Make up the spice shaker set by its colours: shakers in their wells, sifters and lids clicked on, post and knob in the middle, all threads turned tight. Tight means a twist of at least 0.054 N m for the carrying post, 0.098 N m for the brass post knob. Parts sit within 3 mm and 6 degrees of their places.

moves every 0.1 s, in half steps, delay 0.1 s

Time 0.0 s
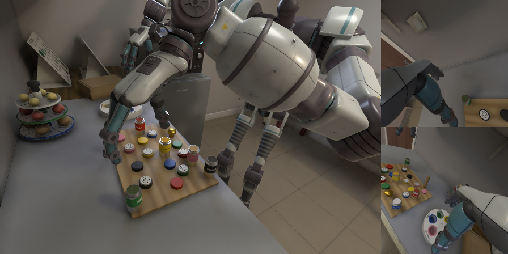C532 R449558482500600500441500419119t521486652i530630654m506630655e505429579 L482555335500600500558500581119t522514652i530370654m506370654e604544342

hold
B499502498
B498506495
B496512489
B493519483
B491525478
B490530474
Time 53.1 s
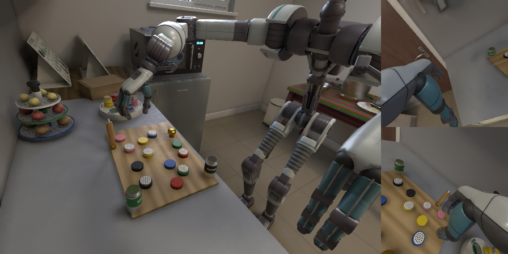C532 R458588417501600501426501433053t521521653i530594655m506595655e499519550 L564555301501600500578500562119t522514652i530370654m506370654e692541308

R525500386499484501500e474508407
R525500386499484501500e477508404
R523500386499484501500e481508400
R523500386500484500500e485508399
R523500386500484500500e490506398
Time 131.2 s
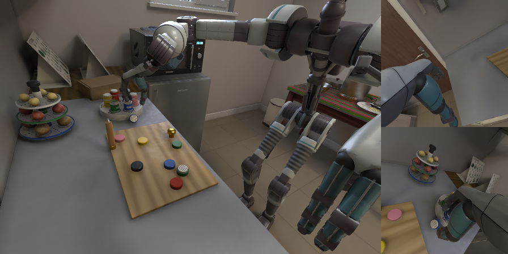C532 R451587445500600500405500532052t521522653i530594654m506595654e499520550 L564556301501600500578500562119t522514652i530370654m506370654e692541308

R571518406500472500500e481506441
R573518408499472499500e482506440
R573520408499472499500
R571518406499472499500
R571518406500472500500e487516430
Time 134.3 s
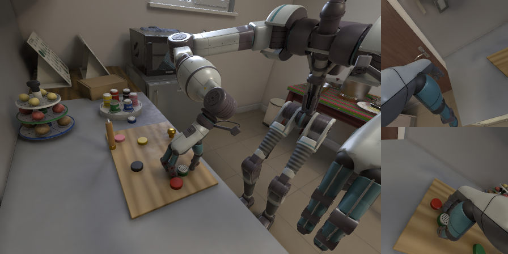C532 R507612371500600500409500459047t521525653i530592654m506593654e494537490 L564555301500600500578500562119t522514652i530370654m506370654e692541308

R500504500
Rt500502500m500499500
Ri500498500m500499500
R500502500t500503500
Rm500499500e499494501
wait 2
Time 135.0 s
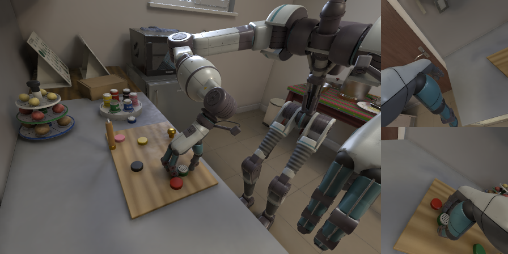C532 R508612371500600500409500459042t521527653i530589654m506591654e494537490 L564555301500600500578500562119t522514652i530370654m506370654e692541308

Rt500502500i500498500m500498500
hold
Rt500502500
R500500500t500503499i500498500m500499500
hold
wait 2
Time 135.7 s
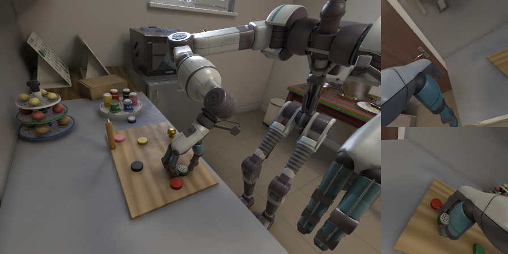C532 R508612371500600500409500459038t521530653i530587654m506588654e494536490 L564555301500600500578500562119t522514652i530370654m506370654e692541308

R500494500
R500488500
R497480503
R491474508
R476464525500496500500e490474536
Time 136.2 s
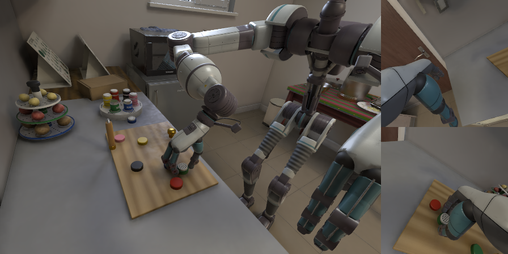C532 R507609372500600500409500459038t521530653i530587655m506588654e494535490 L564555301500600500578500562119t522514652i530370654m506370654e692541308

R459460544500492500500e488466563
R438464563499488499500e488464593
R428472575499486499500e493468607
R421480582500484500500e499474613
R422482581500484500500e504474611
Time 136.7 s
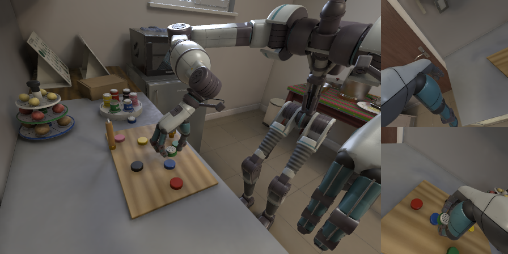C532 R494601385500600500413500451038t521530653i530587655m506588654e492528507 L564555301500600500578500562119t522514652i530370654m506370654e692541308

R422484581500484500500e509474606
R422484581500484500500e515478604
R422484581500484500500e518480598
R422482581499486499500e521478590
R423484582499486499500e524480587
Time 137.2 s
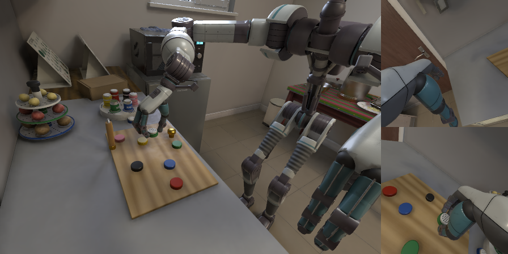C532 R474596405500600500421500439037t521530653i530587655m506588654e494522534 L564555301500600500578500562119t522514652i530370654m506370654e692541308

R422484581500484500500e525482580
R422484581500484500500e526482572
R423484579500484500500e526486566
R423482579500484500500e525486559
R422484581500484500500e524488552
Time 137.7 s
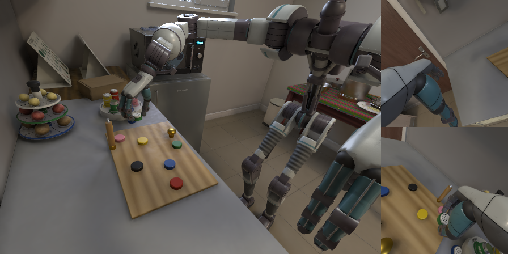C532 R455592426500600500430500429037t521530653i530587655m506588654e500517553 L564555301500600500578500562119t522514652i530370654m506370654e692541308

R422484581500486500500e521490543
R422484581500486500500e520492539
R423484579500484500500e517492533
R423484579500484500500e513494523
R426490577500486500500
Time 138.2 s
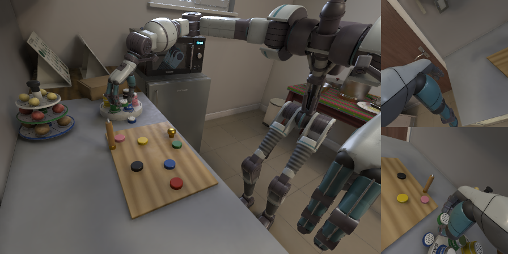C532 R436588446500600500441500420037t521530653i530587655m506588654e505515564 L564556301500600500578500562119t522514652i530370654m506370654e692542308

R432492568500488500500
R447508557501490501500
R457512542501492501500
R475516526t501501500
R490516512
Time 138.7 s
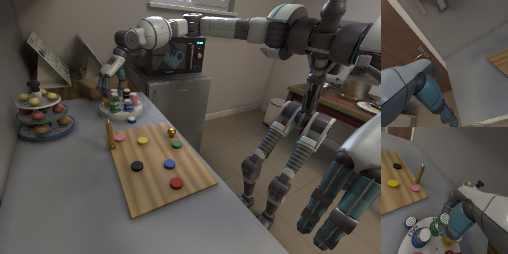C532 R421589461500600500448500414037t521530653i530587655m506588654e507516567 L564555301500600500578500562119t522514652i530370654m506370654e693541308

R499510501
R500504500i500498499m500499500
R500502500
hold
Rt500502500
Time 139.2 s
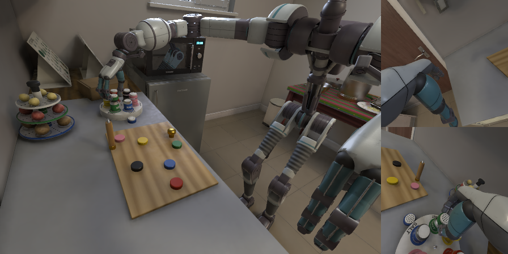C532 R420591461500600500448500414037t522530653i530587654m506587654e507516567 L564555301500600500578500562119t522514652i530370654m506370654e693541308

hold
hold
R500506500
R497512500
R497518500
R499520501
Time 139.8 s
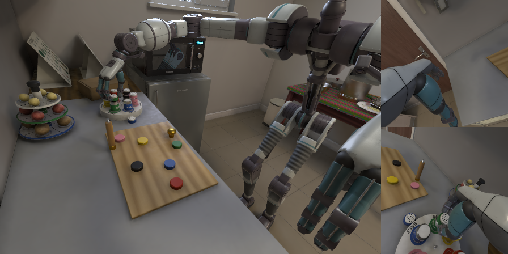C532 R420592461500600500448500414037t522530653i530587654m506587654e507517567 L564555301500600500578500562119t522514652i530370654m506370654e692541308

R500518500
R500514500
hold
hold
hold
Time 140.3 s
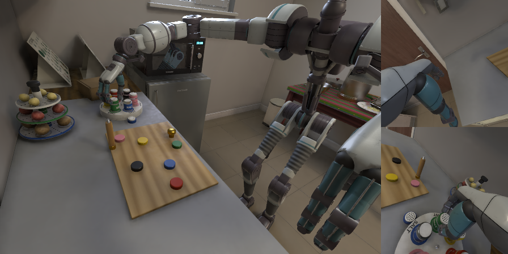C532 R420595461500600500448500414037t522530653i530587654m506587654e507518566 L564555301500600500578500562119t522514652i530370654m506370654e692541308

Rt500501500i500499500
Rt501500500i500499500
R500494500t500499500i500501500m500501500
R500484500
R500474500500506500500e503486506
R500470500500520500500e504482510
R501472501499530496500e504484510
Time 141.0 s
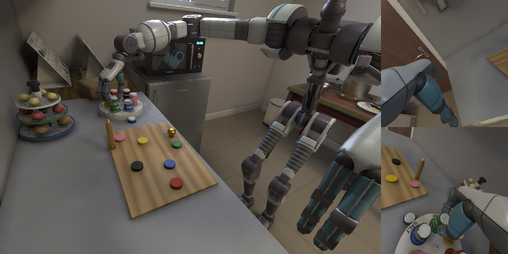C532 R420593461500600500447500415039t522529653i530588654m506588654e507517567 L564555301500600500578500562119t522514652i530370654m506370654e692541308

R504482502499534487500t500499500e500492503
R501486501498528486500t500498500m500501500e497492497 Le500494500
Ri500501500
hold
R501506501501500499500
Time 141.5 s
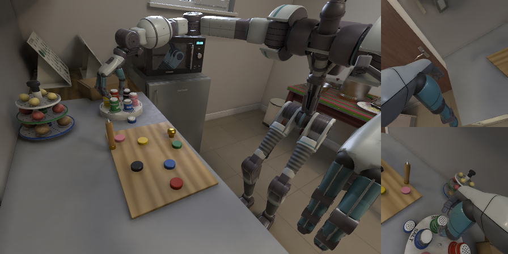C532 R421588462507600498429504429041t522527653i530588654m506589654e507514567 L564555301500600500578500562119t522514652i530370654m506370654e692541308

Rt500503501i500498501m500497501
Rt500504501i500497501m500496501
Rt500505500i500496500m500495500
R500500500t500506500i500494500m500494500
Rt500506500i500495500m500494500
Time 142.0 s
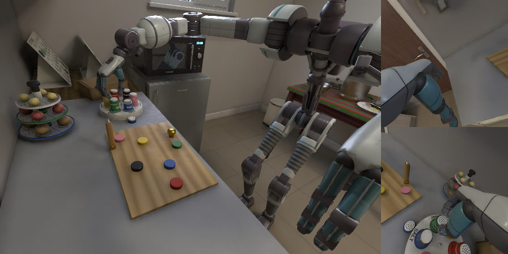C532 R421588462508600499429505429034t522531654i530586655m506585655e507514567 L564555301500600500578500562119t522514652i530370654m506370654e692541308

Ri500495500m500495500
Rt500505500i500494500m500494500
Rt499505500i500495500m500495500
Rt499505500i500494500m500495500
Rt500506500i500494500m500494500
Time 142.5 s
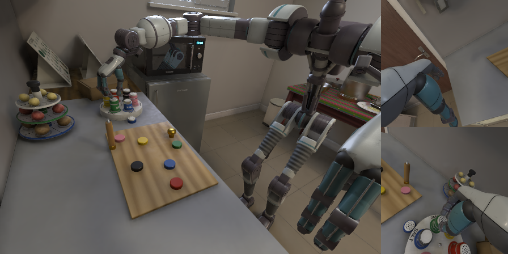C532 R421588462508600499429505429017t522539654i530577655m506576655e507514567 L564555301500600500578500562119t522514652i530370654m506370654e692541308

Rt500506500i500494500m500494500
Rt500506500i500494500m500494500
Rt500506500i500494500m500494500
Rt500504499m500498499
R500504500t500505499i499496499m500498499
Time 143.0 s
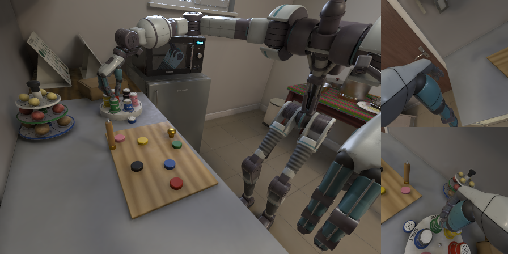C532 R421588462508600499429505429000t521548654i530568655m506567655e507514567 L564555301500600500578500562119t522514652i530370654m506370654e692541308

R500512500t500505498i499496498m500498499
R500520500t500504499i500497499
R500528500
R500530500501500501500
R501542501503500503500
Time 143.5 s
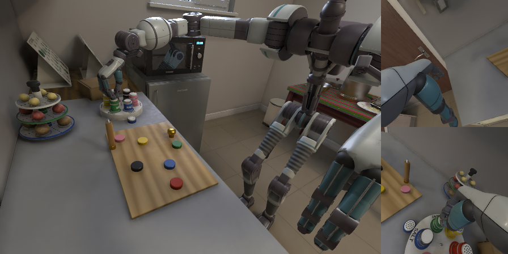C532 R421591461507600498429504429000t521550653i530564654m506563653e507515567 L564555301500600500578500562119t522514652i530370654m506370654e692541308

R501546501508500506500
R503546500514500509500
R503546500515498508500
R503546503513498505500
hold
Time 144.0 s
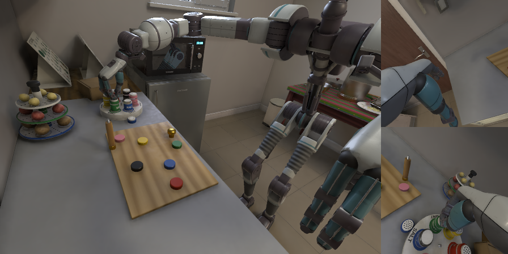C532 R421591461500600504429502430000t520548654i530562653m506564654e506515566 L565555301500600500578500562119t522514652i530370654m506370654e693541308

R501546507506500500500
hold
hold
hold
R500520506
R495496510
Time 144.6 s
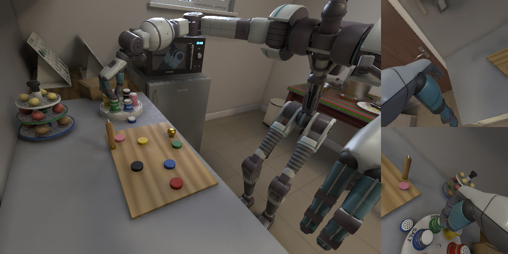C532 R421591460498600505429502430000t520547654i530561653m506564654e506515566 L565555301500600500578500562119t522514652i530370654m506370654e692541308

R475482526
R456474541e500488500
R447480546e499492499
R452496542e497496494
R468518530
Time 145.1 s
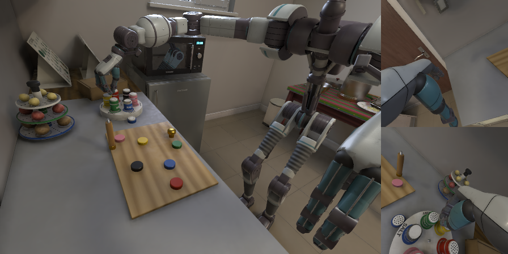C532 R414587467499600507429504430000t520550653i530565655m506564654e507513567 L564555301500600500578500562119t522514652i530370654m506370654e692540308

R478518515
R494534505
R499534501
R501538501499500499500
R498546504497500494500
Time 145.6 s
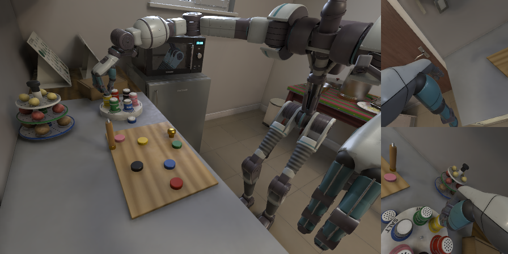C532 R409591471499600506429504429000t520549654i530563654m506564654e506515566 L565555301500600500578500562119t522514652i530370654m506370654e693540308

R497548506493500490500
R497548506491500487500
R498544507493500487500
R500544506496500490500
hold
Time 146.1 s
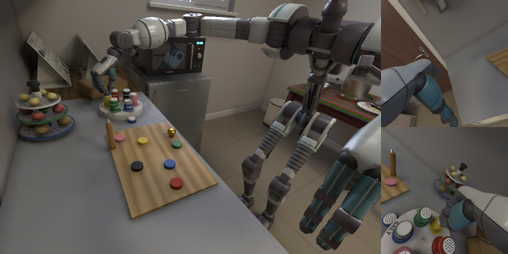C532 R408591471505600499429502430000t520547654i530561653m506563653e506516565 L565555301500600500578500562119t522514652i530370654m506370654e693540308

hold
hold
R503516503
R503492509
R507478531502512496500
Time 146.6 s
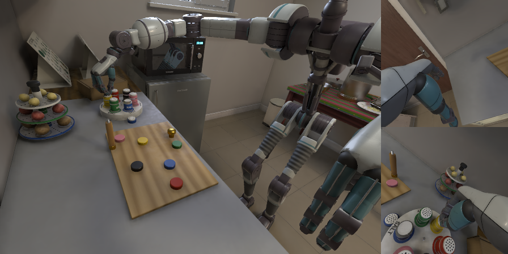C532 R409591472506600498429503429000t520549654i530563654m506563653e506517565 L565556301500600500578500562119t522514652i530370654m506370654e693541308

R514472556501526499500
R519480570500534500500
R519496564500534500500
R510514543500522500500
R503524521
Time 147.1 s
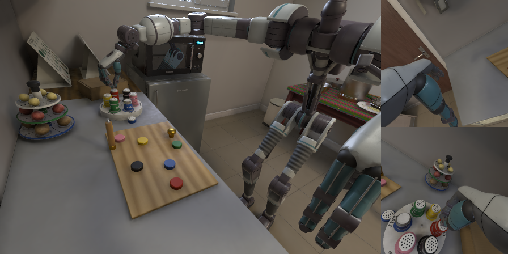C532 R412587485507600497415504447000t520550653i530564654m506564654e513514576 L565555301500600500578500562119t522514652i530370654m506370654e693540308

R498534507
R500536503
R503536500503500500500e493500493
R503546500507500502500
R501546499513500505500
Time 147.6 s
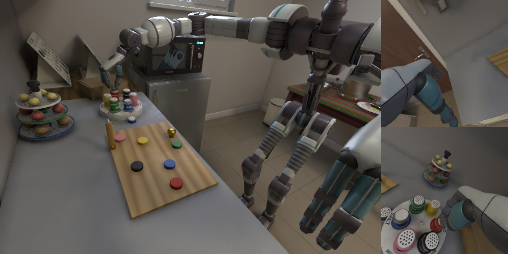C532 R412591487505600497414503449000t520550653i530563654m506563653e514514577 L565555301500600500578500562119t522514652i530370654m506370654e693541308

R501546499517498506500
R500546500515498505500
R501546501
R501546504507500499500
hold
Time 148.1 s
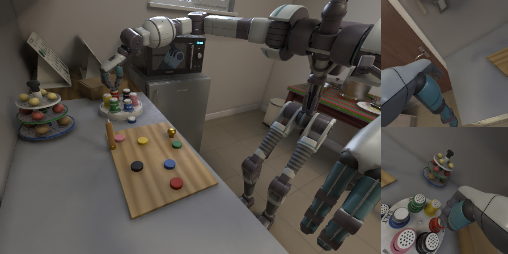C532 R412591486500600505414503449000t519548654i530562653m506564654e513514576 L565555301500600500578500562119t522514652i530370654m506370654e692541308

hold
hold
R500520506
R505496509
R528482515
R553474522
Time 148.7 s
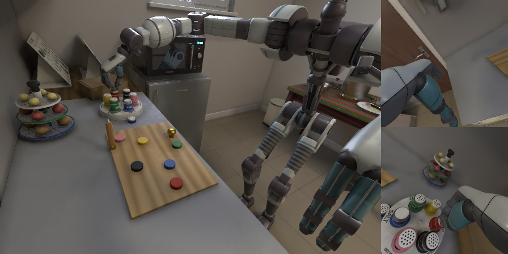C532 R413591486501600507414504449000t520549653i530563654m506564654e513514576 L565556301500600500578500562119t522514652i530370654m506370654e692541308

R568480524
R564494522
R543514514
R520524506
R506534500
